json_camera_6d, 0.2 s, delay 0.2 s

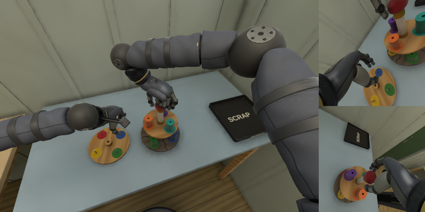R 6 -5 541, 0 68 74, 99 11 -10, 51, tips 15 13 125, 24 80 125, 7 79 125, -10 40 66, -22 39 59. L -165 84 581, 0 67 74, -17 73 -66, 38, tips 15 -20 124, 24 -73 125, 6 -73 125, -10 -40 66, -22 -39 60. Base. Head 0 48. Camera 629, 0 -67 -74
{"right": {"position": [0.006, -0.005, 0.541], "rotation": [0.153, -0.728, 0.668, 0.988, 0.113, -0.103], "gripper": 0.051, "thumb": [0.015, 0.013, 0.125], "index": [0.024, 0.080, 0.125], "middle": [0.007, 0.079, 0.125], "ring": [-0.010, 0.040, 0.066], "little": [-0.022, 0.039, 0.059]}, "left": {"position": [-0.165, 0.084, 0.581], "rotation": [0.985, 0.128, -0.117, -0.173, 0.730, -0.662], "gripper": 0.038, "thumb": [0.015, -0.020, 0.124], "index": [0.024, -0.073, 0.125], "middle": [0.006, -0.073, 0.125], "ring": [-0.010, -0.040, 0.066], "little": [-0.022, -0.039, 0.060]}, "base": [0.000, 0.000, 0.000], "head": [-0.001, 0.837]}

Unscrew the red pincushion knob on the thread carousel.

{"right": {"position": [0.005, -0.006, 0.539], "rotation": [0.189, -0.727, 0.660, 0.982, 0.142, -0.124], "gripper": 0.051, "thumb": [0.015, 0.013, 0.125], "index": [0.024, 0.080, 0.125], "middle": [0.007, 0.079, 0.125], "ring": [-0.010, 0.040, 0.066], "little": [-0.021, 0.039, 0.059]}, "left": {"position": [-0.165, 0.085, 0.580], "rotation": [0.985, 0.128, -0.117, -0.173, 0.730, -0.661], "gripper": 0.037, "thumb": [0.015, -0.020, 0.124], "index": [0.024, -0.073, 0.125], "middle": [0.006, -0.073, 0.125], "ring": [-0.010, -0.040, 0.066], "little": [-0.021, -0.039, 0.060]}, "base": [0.000, 0.000, 0.000], "head": [-0.001, 0.837]}
